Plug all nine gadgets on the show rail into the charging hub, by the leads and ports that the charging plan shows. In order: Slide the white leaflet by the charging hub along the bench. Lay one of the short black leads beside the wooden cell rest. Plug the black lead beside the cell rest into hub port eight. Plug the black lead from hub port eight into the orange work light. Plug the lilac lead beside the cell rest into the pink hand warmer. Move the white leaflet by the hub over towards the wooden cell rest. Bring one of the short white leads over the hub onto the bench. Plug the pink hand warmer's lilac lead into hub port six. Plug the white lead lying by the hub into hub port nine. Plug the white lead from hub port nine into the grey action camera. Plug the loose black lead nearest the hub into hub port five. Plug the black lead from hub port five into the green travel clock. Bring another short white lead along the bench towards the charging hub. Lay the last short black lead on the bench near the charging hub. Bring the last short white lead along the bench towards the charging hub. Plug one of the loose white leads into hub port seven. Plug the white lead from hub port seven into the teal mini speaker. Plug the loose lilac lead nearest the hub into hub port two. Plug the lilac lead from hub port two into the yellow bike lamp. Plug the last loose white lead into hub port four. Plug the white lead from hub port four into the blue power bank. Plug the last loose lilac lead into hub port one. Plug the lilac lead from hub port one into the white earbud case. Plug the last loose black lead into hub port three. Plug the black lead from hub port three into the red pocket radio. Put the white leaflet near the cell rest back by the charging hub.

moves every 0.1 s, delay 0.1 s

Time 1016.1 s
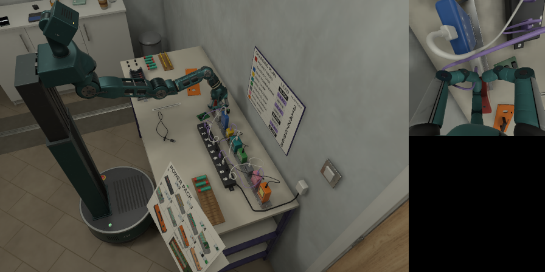C549 R522796558507600499410506542006t500495640i516509632m492505642e442746542

Rt500510492i503502502m516491487
R500503501t500508494i506504503m513492490
hold
R500503501
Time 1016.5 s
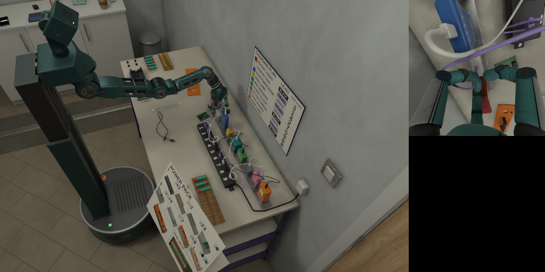C549 R522796558507600499410507542009t500495640i520511634m491505642e442746542

R500504500t500509493i501500500m514492489
R500505500i499499499m515492488
Rt500510493i498499499m515491488
Rt500508494i501500500m513492490
hold
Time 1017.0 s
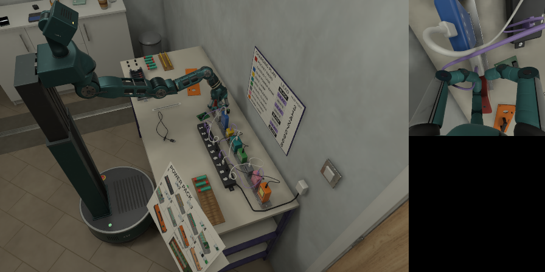C549 R522796559507600499410507542009t500495640i521512634m491505642e442746542

hold
hold
R500505499
R501505498
R500507498
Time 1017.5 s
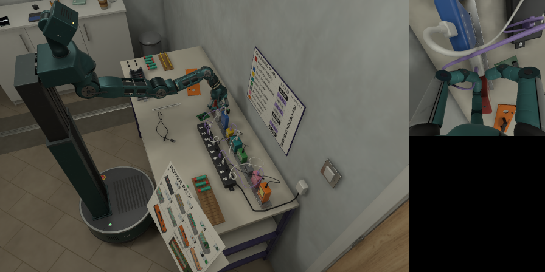C549 R523796559507600499410507542011t500495639i522513634m491505642e442746542

R500509498
R499511498
R499512498
hold
